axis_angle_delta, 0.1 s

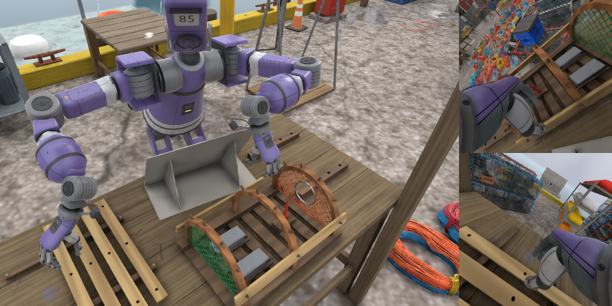R 445 -575 105, 9 3 -100, 22 -98 -1, 45, tips 15 17 124, 21 77 125, 4 77 125, -13 77 122. L 477 65 204, -28 3 -96, -95 -16 27, 45, tips 15 -17 124, 21 -77 125, 4 -77 125, -12 -77 122. Base. Camera 1137 -460 962, -65 40 -64, 50 86 2

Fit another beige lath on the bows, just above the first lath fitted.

right position: -0.2 -1.0 -4.0; rotation: -0.06 -0.26 -0.96 4.7; gripper: 4.5; thumb: 0.0 0.0 0.0; middle: 0.0 0.0 0.0
left position: 0.2 -0.1 0.3; rotation: 0.08 -0.74 0.67 0.7; gripper: 4.5; thumb: 0.0 0.0 0.0; index: 0.0 0.0 0.0; middle: 0.0 0.0 0.0; ring: 0.0 0.0 0.0
base: 0.0 0.0 0.0
